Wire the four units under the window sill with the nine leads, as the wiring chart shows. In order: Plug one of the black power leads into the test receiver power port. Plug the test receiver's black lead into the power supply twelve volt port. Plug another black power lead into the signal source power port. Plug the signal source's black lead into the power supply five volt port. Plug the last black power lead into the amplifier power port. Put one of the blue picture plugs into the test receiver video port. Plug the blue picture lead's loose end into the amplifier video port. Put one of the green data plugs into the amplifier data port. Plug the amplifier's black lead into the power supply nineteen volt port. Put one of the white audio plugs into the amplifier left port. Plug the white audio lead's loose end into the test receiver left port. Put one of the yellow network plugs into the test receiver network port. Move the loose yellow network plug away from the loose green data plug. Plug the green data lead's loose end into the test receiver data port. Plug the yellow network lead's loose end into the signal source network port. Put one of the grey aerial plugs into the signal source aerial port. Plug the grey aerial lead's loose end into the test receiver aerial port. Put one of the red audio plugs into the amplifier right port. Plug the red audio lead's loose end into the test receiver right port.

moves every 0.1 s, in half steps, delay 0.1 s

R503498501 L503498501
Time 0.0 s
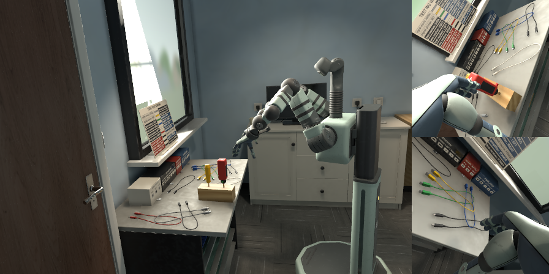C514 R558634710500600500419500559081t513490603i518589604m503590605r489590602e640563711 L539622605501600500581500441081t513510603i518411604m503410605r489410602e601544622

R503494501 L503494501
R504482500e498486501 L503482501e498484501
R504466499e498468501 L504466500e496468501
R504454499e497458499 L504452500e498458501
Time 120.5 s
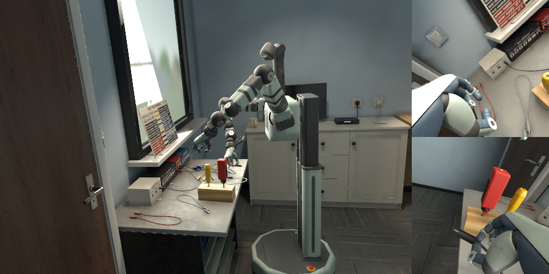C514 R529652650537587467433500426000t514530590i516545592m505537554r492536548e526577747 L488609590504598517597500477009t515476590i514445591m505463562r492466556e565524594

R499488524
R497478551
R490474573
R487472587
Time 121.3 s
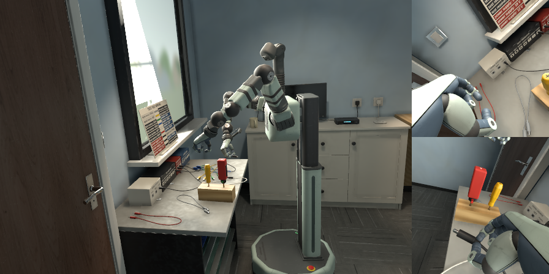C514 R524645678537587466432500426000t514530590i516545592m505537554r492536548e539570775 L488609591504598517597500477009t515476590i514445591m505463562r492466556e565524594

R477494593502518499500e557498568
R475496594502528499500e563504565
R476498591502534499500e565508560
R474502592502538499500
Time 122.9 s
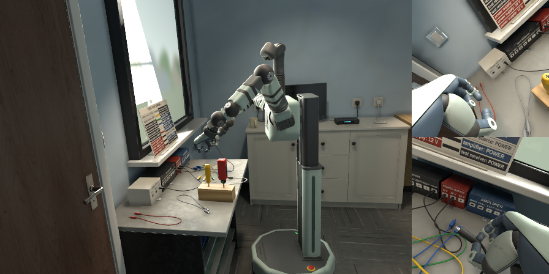C514 R496651757477587456415504552000t515530590i516544592m505537554r492536548e579579804 L488609591504598517597500477009t515476590i514445591m505463562r492466556e564524594

R464522577500568500500t500506498i501495497
R461524574500568500500t501507497i501494497
R459528570499568498500t501508497i501493496r500501500
R459530564499570498500t501508496i501492495
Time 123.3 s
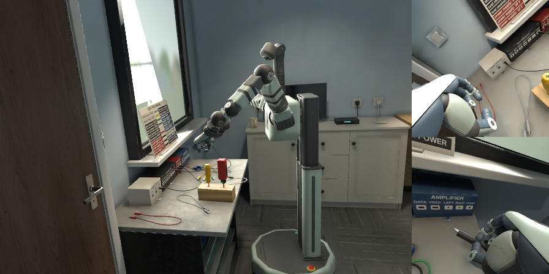C514 R489656773461587469446505584000t515530590i516544592m505537553r492536547e569576800 L488609591504598517597500477009t515476590i514445591m505463562r492466556e564524594

R457532558500570500500t501509496
R456536552500570500500
R455540539499566498500m500501499r500500499
R458542523499558498500
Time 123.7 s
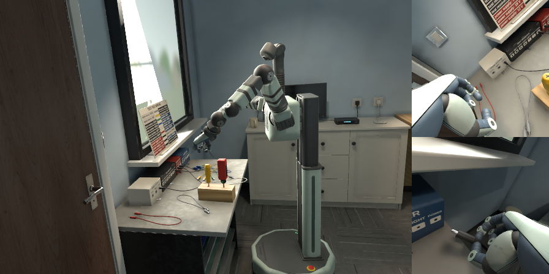C514 R477664789450587495503507600000t514531591i519544592m505537553r492536547e543581782 L488609591504598517597500477009t515476590i514445591m505463562r492466556e565524594

R463538504500540500500
R472534490500520500500
R482528481
R487522477t502507496i499493496
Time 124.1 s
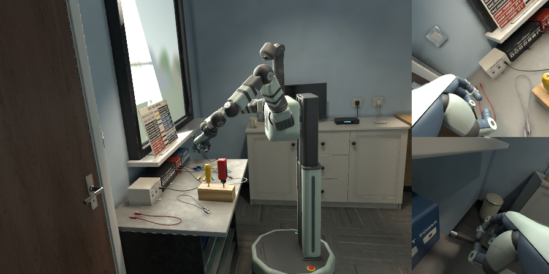C514 R469673789451587507528507596000t514531591i519544592m505538552r492536546e534590768 L487609591504598517597500477009t515476590i514445591m505463562r492466556e565524594

R494512485t501505498i498495498
Rt501504498i497496498m500499501r500500501
hold
Rm500499502r500499502
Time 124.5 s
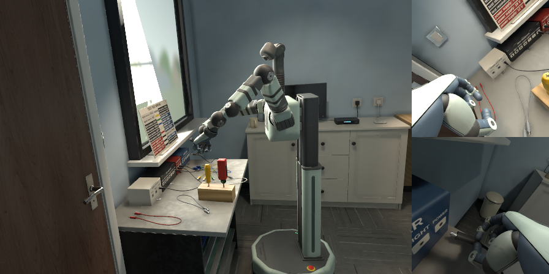C514 R467675787451587507527507596000t513530591i516544592m505538553r492536547e532592766 L488609591504598517597500477009t515476590i514445591m505463562r492466556e565524594

hold
hold
hold
hold
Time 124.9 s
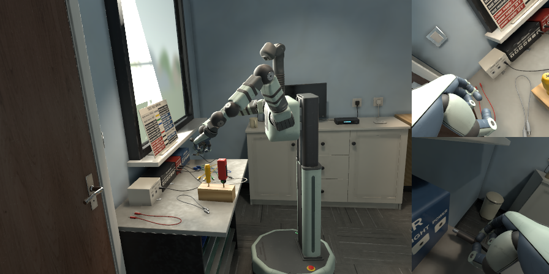C514 R467675787451587507527507596000t514530591i516544592m505537554r492535548e532592766 L488609591504598517597500477009t515476590i514445591m505463562r492466556e565524594

R503498501500502500500
hold
R502498499
hold
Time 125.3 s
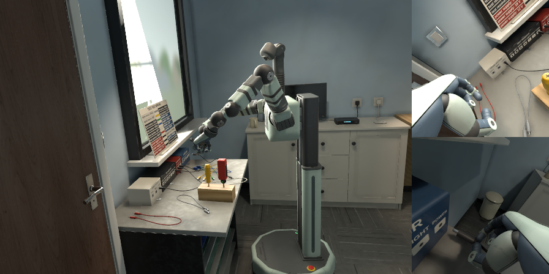C514 R467675787451587508528507596000t514530591i516544592m505537554r492535548e532592766 L488609591504598517597500477009t515476590i514445591m505463562r492466556e565524594

R498500501500502500500
R488502503499506498500
R484504502499508496500
R484502502499508496500
